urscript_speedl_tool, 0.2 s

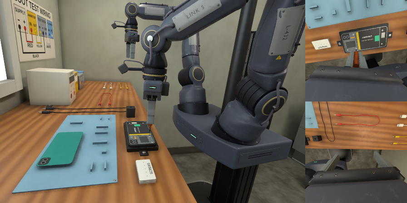R -123 15 942, 0 100 0, -32 0 95, 110. L 8 186 469, 0 100 0, 3 0 100, 14. Camera 1085, 2 27 96, 100 -7 0

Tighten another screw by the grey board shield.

speedl(in_tool([0.000, 0.000, 0.000, 0.00, 0.00, 0.00]), a=5) # right
rq_move(0) # right
speedl(in_tool([0.000, 0.003, -0.010, 0.00, 0.00, 0.00]), a=5) # left
rq_move(254) # left
